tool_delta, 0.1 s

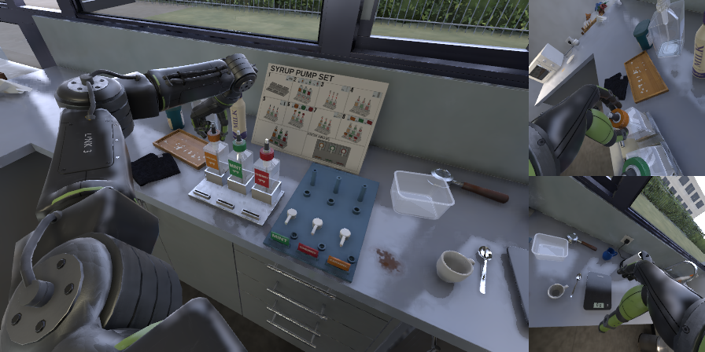R 492 207 208, 0 100 0, 74 0 67, 96, tips 15 -12 123, 21 106 124, 4 106 125, -13 107 122, -28 104 102. L -147 403 645, 0 100 1, 91 0 -41, 40, tips 15 -19 124, 24 -74 126, 7 -74 125, -10 -40 66, -21 -39 59. Base. Head 48 41. Camera 578, 0 66 75, 100 0 0

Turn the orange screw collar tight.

R500500500500500500500 L500502500501500463484t500490500i500506500m500510500r500500499l500500500 B500500500
